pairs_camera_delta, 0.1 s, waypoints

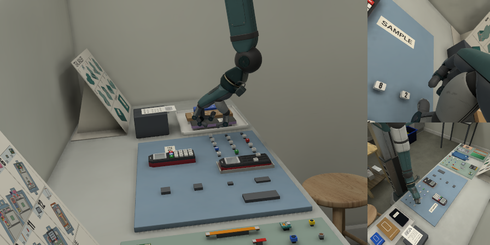R 85 17 1422, 9 92 39, -95 -3 30, 14, tips 18 26 107, 17 67 107, 6 43 74. Camera 1249, -9 -96 -26

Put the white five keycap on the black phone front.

position x=-4 y=+17 z=+34 rotation rx=+0.2 ry=-1.0 rz=+0.2 grip=-1 thumb thumb_x=+0 thumb_y=+1 thumb_z=+0 index index_x=+0 index_y=+0 index_z=+0 middle middle_x=+0 middle_y=+0 middle_z=-1
